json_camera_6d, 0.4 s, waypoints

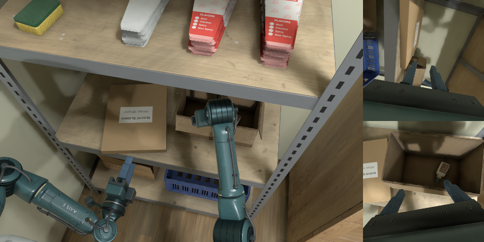R 97 -3 922, 1 9 100, 99 -14 0, 100. L -158 132 903, 23 -79 57, -2 -59 -81, 34. Camera 922, -2 -54 -84
{"right": {"position": [0.097, -0.003, 0.922], "rotation": [-0.142, -0.985, 0.094, 0.990, -0.142, 0.000], "gripper": 0.100}, "left": {"position": [-0.158, 0.132, 0.903], "rotation": [-0.974, -0.174, 0.146, -0.017, -0.585, -0.811], "gripper": 0.034}}

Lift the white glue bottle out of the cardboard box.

{"right": {"position": [0.124, -0.059, 0.942], "rotation": [0.195, -0.967, 0.165, 0.976, 0.174, -0.132], "gripper": 0.100}, "left": {"position": [-0.157, 0.132, 0.902], "rotation": [-0.974, -0.174, 0.146, -0.017, -0.585, -0.811], "gripper": 0.034}}
